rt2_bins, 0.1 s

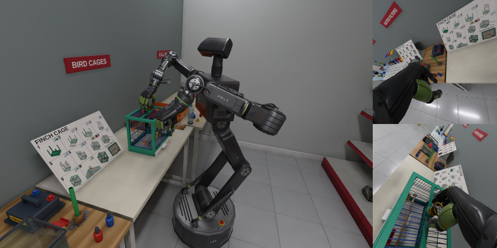R 417 -105 280, 5 -1 -100, 68 74 2, 43, tips 15 18 124, 21 75 125, 4 76 125, -13 76 121, -28 79 110. L 376 411 352, -1 0 -100, -100 1 1, 10, tips 15 -29 125, 15 -64 126, 6 -43 74, -9 -40 66, -22 -39 60. Base. Camera 461 1068 691, -22 -88 -41, -97 22 5

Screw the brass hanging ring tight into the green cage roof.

0 127 128 127 125 130 155 142 128 128 128 128 128 128 128 128 128 128 128 128 128 128 128 128 128 128 128 128 128 229 128 128 128 128 128 128 128 128 128 128 128 128 128 128 128 128 128 128
